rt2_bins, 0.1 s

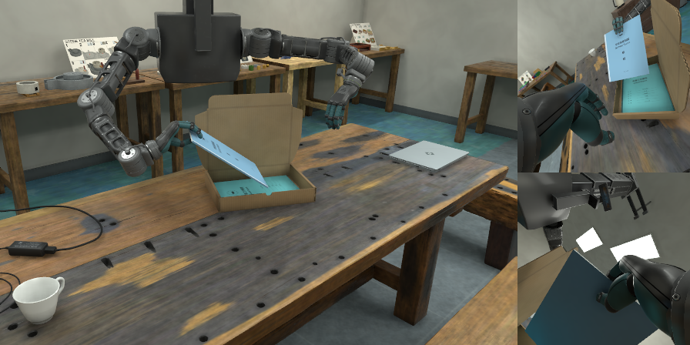R 527 -96 239, -6 97 -23, -22 21 95, 0, tips 18 42 122, 21 56 125, 6 52 125, -11 49 121. L 518 394 253, -1 0 -100, -53 85 0, 34, tips 15 -22 125, 21 -71 126, 4 -71 125, -13 -72 121. Base. Camera 1983 -326 711, -89 27 -38, 28 96 3

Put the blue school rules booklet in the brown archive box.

0 121 145 123 126 130 127 255 128 128 128 128 128 128 128 128 128 128 128 128 128 128 128 128 128 128 166 128 128 128 128 128 128 128 128 128 128 128 128 128 128 128
